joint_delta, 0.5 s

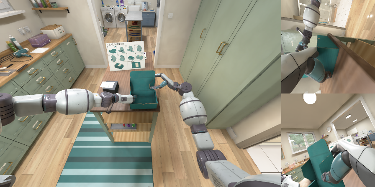R joints 27 16 -6 86 97 -56 -19, 715 -85 1018, -1 93 -38, 86 20 47, 47, tips 22 20 154, 30 88 155, 6 87 154. L joints 74 49 -104 101 -15 -7 28, 681 90 877, 75 -13 -65, 8 99 -10, 4, tips 21 -50 152, 29 -74 154, 6 -74 154. Torso joints 567. Base. Head 0 47. Camera 107 0 1547, 68 0 -73, 0 -100 0

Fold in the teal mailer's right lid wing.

R536479517459569423347519t500492499i500511500m500509500 L464500536494470498487496t503477491i500515494m500506497 B500500500
